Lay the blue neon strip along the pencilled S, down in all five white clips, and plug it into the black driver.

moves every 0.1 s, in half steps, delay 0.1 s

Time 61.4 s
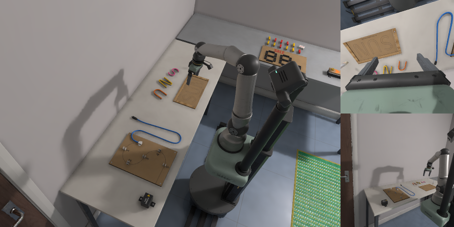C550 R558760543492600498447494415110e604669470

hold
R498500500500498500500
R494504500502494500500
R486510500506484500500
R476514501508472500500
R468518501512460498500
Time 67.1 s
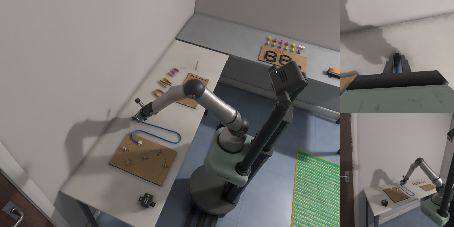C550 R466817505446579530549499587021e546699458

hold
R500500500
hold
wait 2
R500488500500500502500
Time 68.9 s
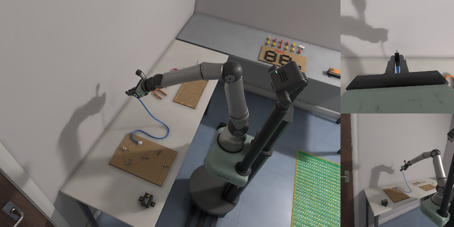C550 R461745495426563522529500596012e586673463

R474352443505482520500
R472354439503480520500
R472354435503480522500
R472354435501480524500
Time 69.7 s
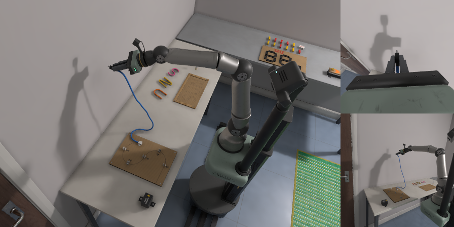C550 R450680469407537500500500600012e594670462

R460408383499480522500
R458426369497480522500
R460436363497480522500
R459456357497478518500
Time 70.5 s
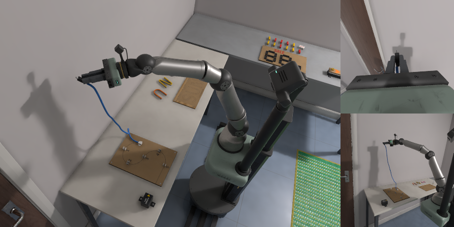C550 R433655412406513469469500595012e570680453

R477564355502478494500
R483572358502478494500
R492582364504478494500
R504590372506478492500
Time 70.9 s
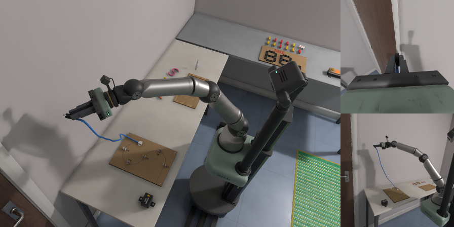C550 R428669380413517454454500589012e558689442

R514602377506478490500
R526604385508478490500
R539600397508480490500
R569588416508480490500
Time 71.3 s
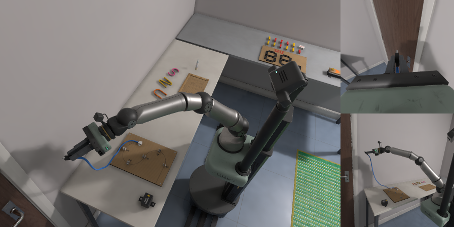C550 R431691353423526442440500580012e552697433

R600572439508482490500
R625552474510484492500
R632542504510486492500
R623526542506488492500
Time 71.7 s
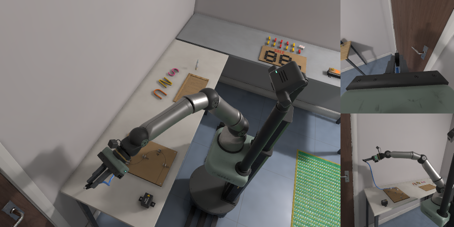C550 R451707339433534434430500571012e560688436

R608512567506492494500
R588506573504494496500
R568502560504496496500
R552502554
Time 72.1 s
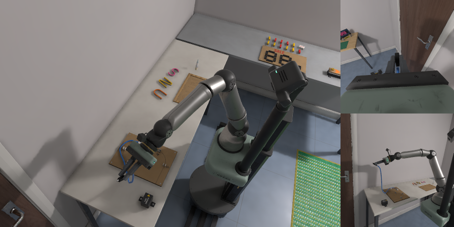C550 R476711351439539431425500566012e577676453

R552500550502498498500
R552498550502496498500
R550500548
R548500546502498498500
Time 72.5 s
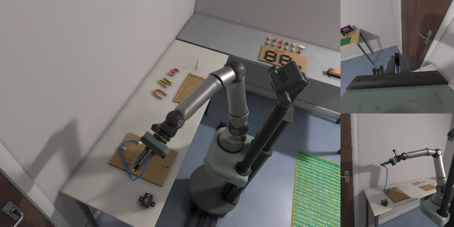C550 R488712362441541431424500565012e588672464

R545498545502498498500
R545498545502496498500
R543498545
R539498541
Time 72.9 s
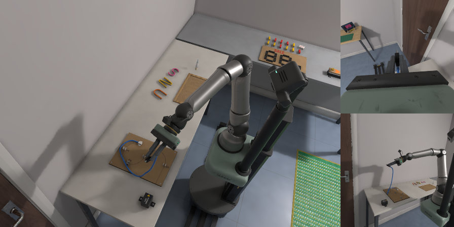C550 R498712372443543431423500564012e598671473

R527498527
R510498512
hold
hold
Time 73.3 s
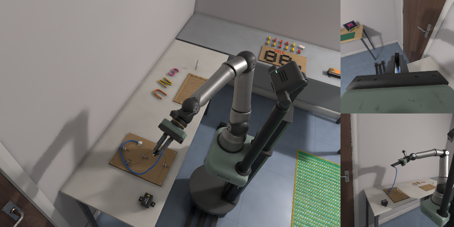C550 R504712378443543430423500563012e603671480

hold
hold
hold
R498500500
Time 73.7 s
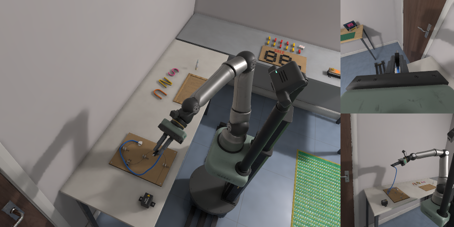C550 R504712378443543430423500563012e603671480

hold
hold
hold
hold
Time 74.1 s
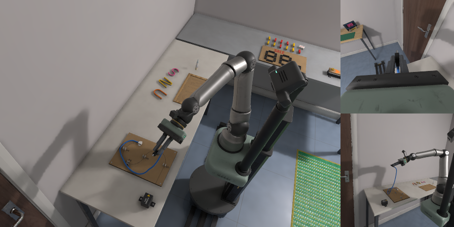C550 R504712378443543430423500563012e603671480

hold
hold
hold
hold
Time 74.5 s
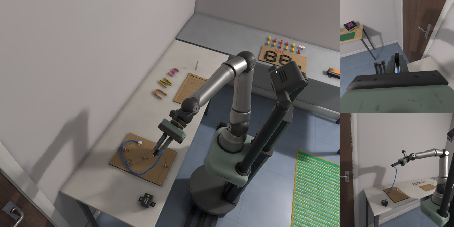C550 R504712378443543430423500563012e603671480

B500496500
B500485500
B500469500
B500457500
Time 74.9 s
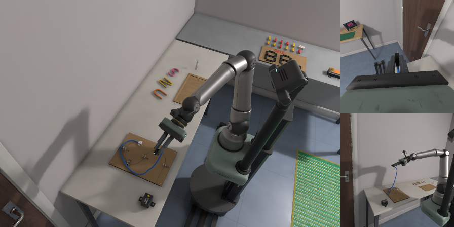C550 R506712381443544430423500563012e604671482

B500453500
B500459500
R500500500 B500472500
hold
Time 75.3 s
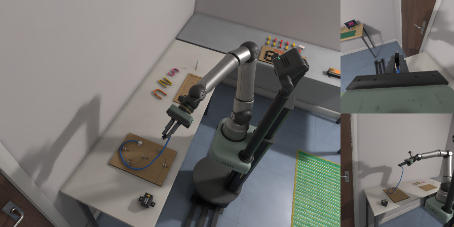C550 R513712400443543430423500563012e611671499

hold
hold
hold
hold
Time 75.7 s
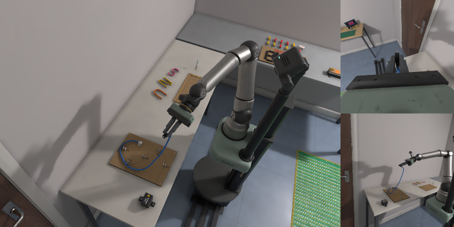C550 R513712400443543430423500563012e612671502

hold
hold
hold
hold
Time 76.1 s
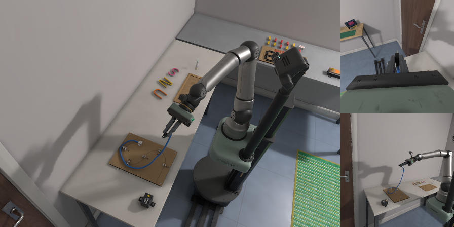C550 R513712400443543430423500563012e612671502

hold
hold
hold
R503504516
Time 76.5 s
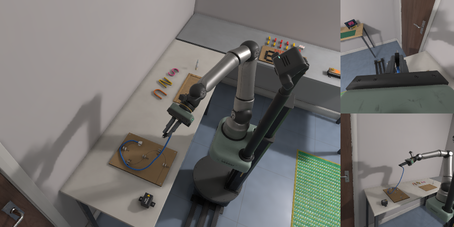C550 R513712400443543430423500563012e612671502

R505508538502498498500
R508514570504494496500
R513522592506492496500
R513524608506492496500
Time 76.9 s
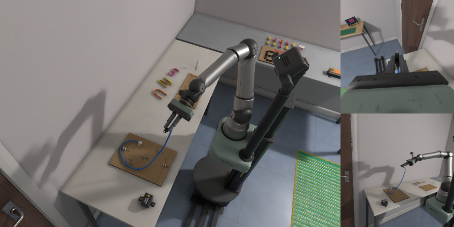C550 R515715411446546430421500561012e613674509

R516524612506490496500
R516526614506490496500
R516526614508492496500
R516528612508492494500e534544563
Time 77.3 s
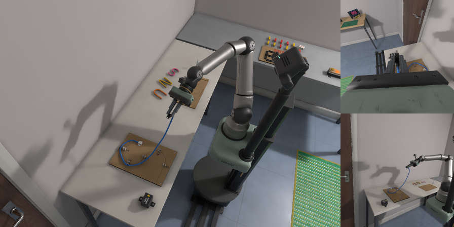C550 R518720436452550428417500556012e618684530

R514534610508490494500e530546557
R509546604508486494500e516548556
R507560592510484494500e502548550
R508572574512482496500e495542542
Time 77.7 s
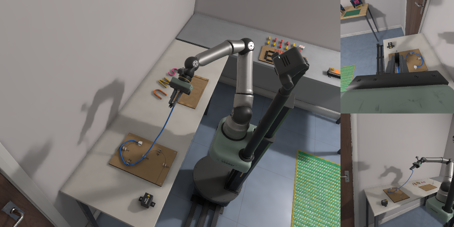C550 R521729459460556427412500548012e624694544

R518578553512482496500e493536532
R537578519512482494500
R558574484514484494500
R567570458514486496500
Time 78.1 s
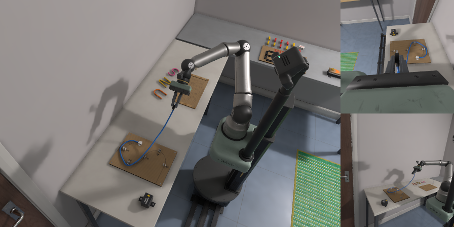C550 R527746467473563427406500535012e623703552

R566566442512486496500
R550562428510490496500
R527556415510496498500
R505552404508502498500
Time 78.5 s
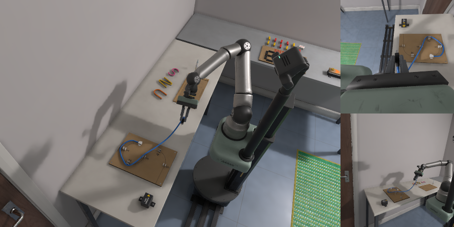C550 R540762451481571432404500527012e619696546

R491550396508506498500
R483548397508508498500
R477546399508510498500
R467544409506512498500
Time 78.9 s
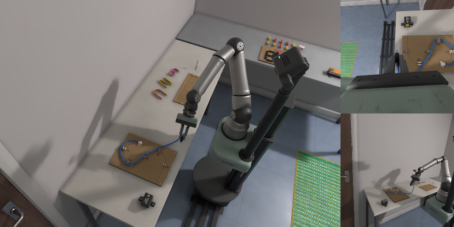C550 R537771431480575437405500531012e605687532

R459544421504514500500
R452542430504516500500
R450540434504518498500
R448540436504518498500e447498398
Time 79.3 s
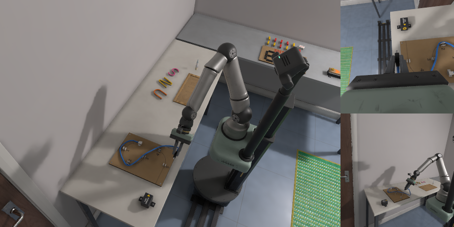C550 R529781414474577442409501541012e588681508

R446540440506518500500e453504399
R446540442506518500500e459508397
R440544444504518498500e461514397
R428554448504518498500e453528395
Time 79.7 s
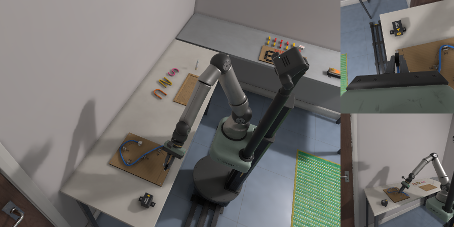C550 R517790401469580448415500552012e577681486

R418562451504518498500e449540398
R415566455504518498500
R417566461502518500500
R429562470502514500500
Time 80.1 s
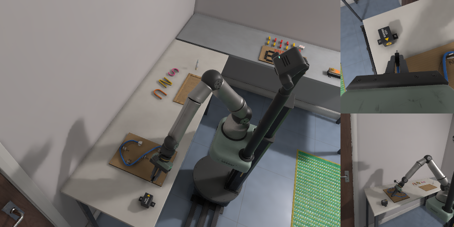C550 R500804390464582455422500563012e566690465

R447554478502510500500
R468542487
R484528495500504500500
R494516500
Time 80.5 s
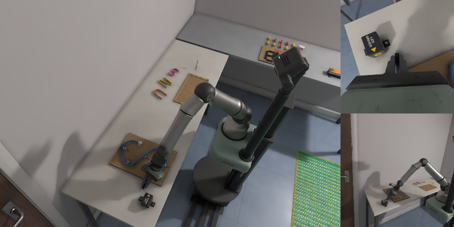C550 R490815386461582458426500567012e558700454

R498508500
hold
hold
R500500500500500500518
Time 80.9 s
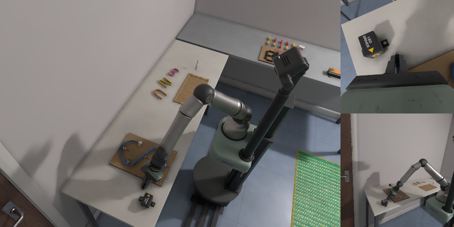C550 R490816386461582458427500568012e557702453

hold
hold
hold
hold
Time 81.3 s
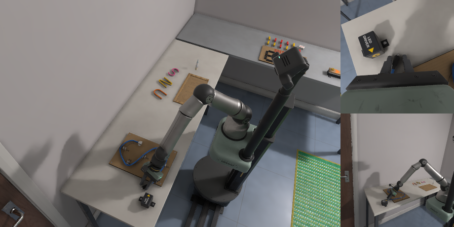C550 R490816386461582458427500568030e557702453

R500494502
R502484502
R498470512
R491460526
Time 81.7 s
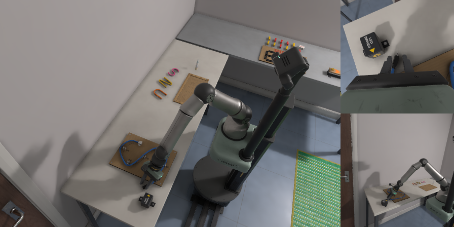C550 R490814386461582458427500568030e558701454

R475458547
R462462565
R453468582
R451476588500500500497
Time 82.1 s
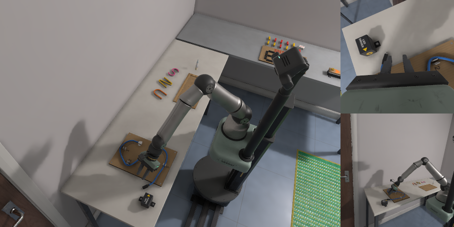C550 R484805398461582458427500568030e558697465

R451490590
R451502590500502500497
R451508592
R453510592498502500497
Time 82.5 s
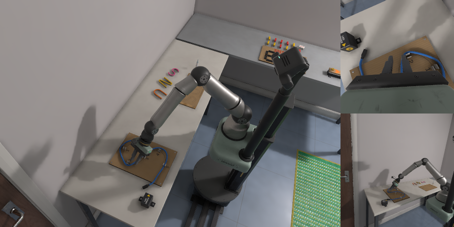C550 R473803418461582459427500569024e555699482

R451512594
R451514594500502502497
R453514592
R455512587500502500500
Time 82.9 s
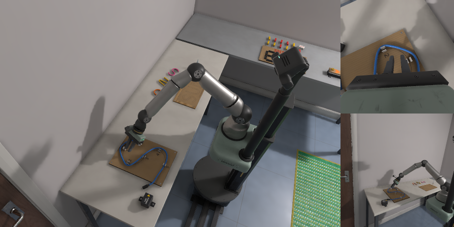C550 R462806439460582459428500569018e552707498

R462514569
R475516547
R487514524
R494508508
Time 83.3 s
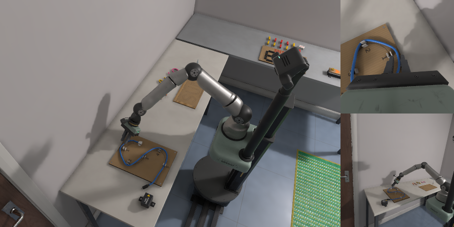C550 R455809452460582459429500570018e550714508

R500504500
hold
hold
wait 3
R502500498
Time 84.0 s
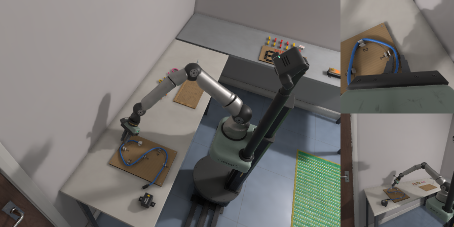C550 R455810453460582459429500570018e549715508

hold
hold
hold
R500506500
R500514498500498500500
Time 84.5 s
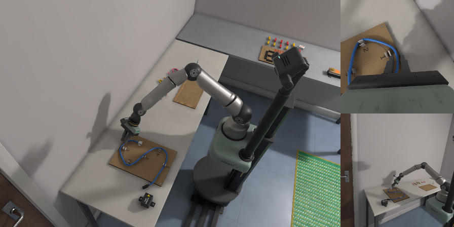C550 R455810453460582459429500570018e550715508

R496520498498490500500
R492522500498482500500
R488516500500474500500
R486506492500466500497
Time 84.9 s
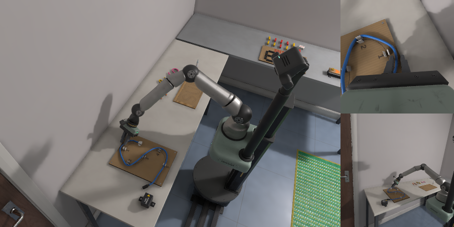C550 R454814452464581455422500563018e547721511

R483502485500464500500
R483502477500466500500
R483502471500468502500
R485502472500468502500
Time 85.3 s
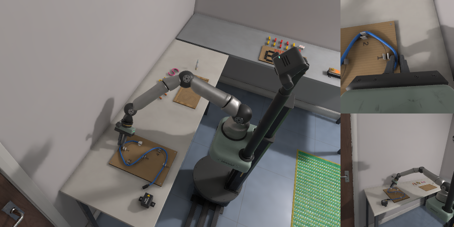C550 R451815448477582447408500540015e543733512

R487500472500468500500
R487500474500470500500
R489502480500478500500
R494502488500488500500
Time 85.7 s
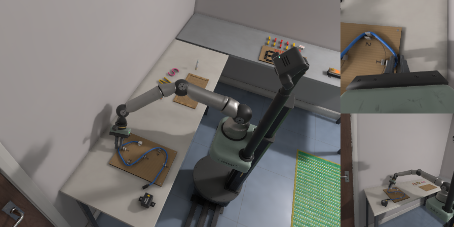C550 R448815443490582443402500518015e537743505

R498500494500494500500
hold
hold
R498500498498502500485
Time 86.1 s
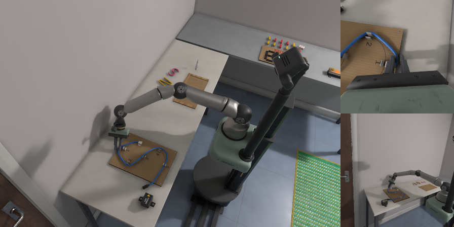C550 R447815442493582443401500513015e536746502

hold
R498500500500500502500
hold
hold
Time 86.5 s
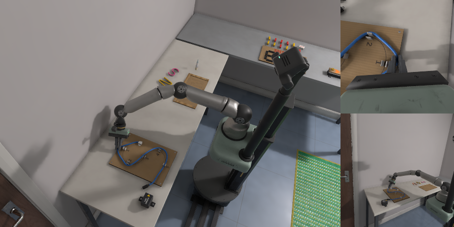C550 R448815442493582443401500513007e536746503

R496494498
R496484498
R502470494
R508462492500498502500
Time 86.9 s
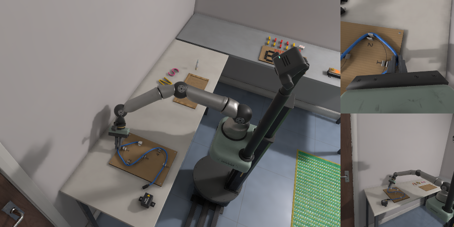C550 R448813442493582443401501513007e536745503

R522468485500492502500
R533480477498490500500
R533496477498490500500
R527508483500492500500
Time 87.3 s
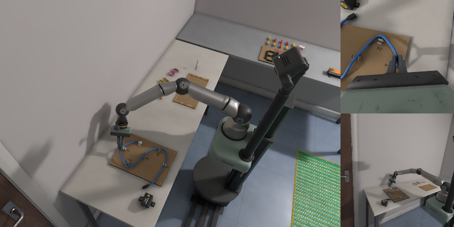C550 R453807438495581442400500508007e538739504

R514512492
R506510498
hold
hold
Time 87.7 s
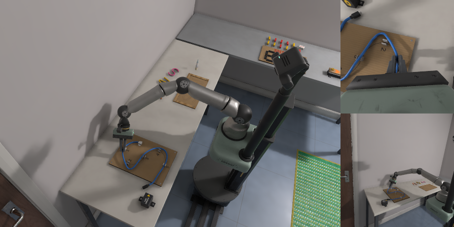C550 R456809436497581442400500505007e538738505

hold
R496502500
R496506500498504500500
R496512500492506500500
R496516502488504500500
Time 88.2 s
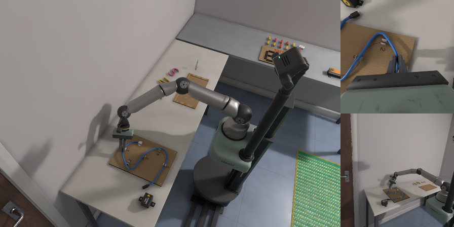C550 R456810436496581442400500507007e538739505

R498518502488502500500
R500516500490502500500
R500512500494500500500
R500508500496500500514
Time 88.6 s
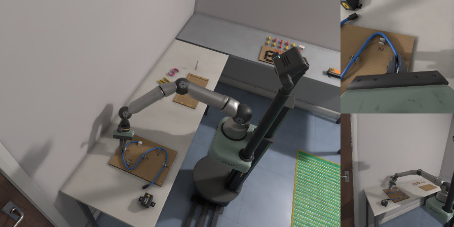C550 R455814437494576435400500509007e538744509

R500504500
hold
hold
hold
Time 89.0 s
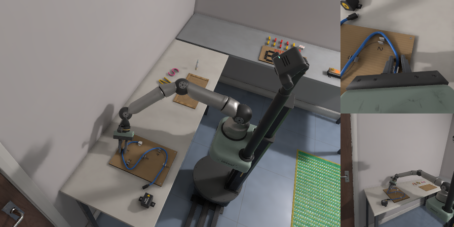C550 R455815437494575434400500509021e538745510

R500494500
R500488498
R500480498
R498476496
R498478498
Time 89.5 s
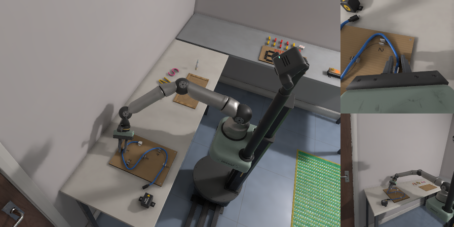C550 R455812436494575434400500509021e538744510

R500484498
hold
hold
hold
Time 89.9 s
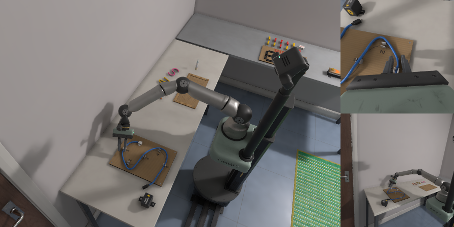C550 R455809436494575434400500509021e539742509

R500498502508490500500
R502496504516476501500
R506494504526458503500
R510494510536444505500
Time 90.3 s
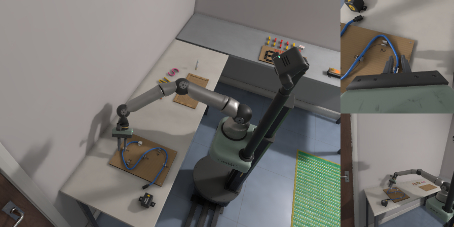C550 R455808436499579438400500500021e537742505

R510496510542434509500
R512498514540428515500
R513502516537426521500
R511504518535426525500
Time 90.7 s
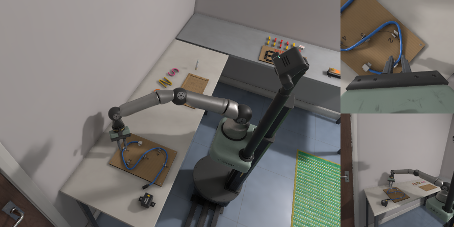C550 R457807439516593467411499454021e533743486

R505506518529428527500
R497508520523434527500e510466512
R495514516515450522500
R494520508508468514500
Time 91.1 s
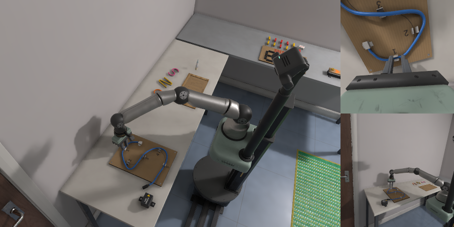C550 R458809443505600497452500412021e536734484

R498524504504486508500
R500524502
R500518500
R500512500
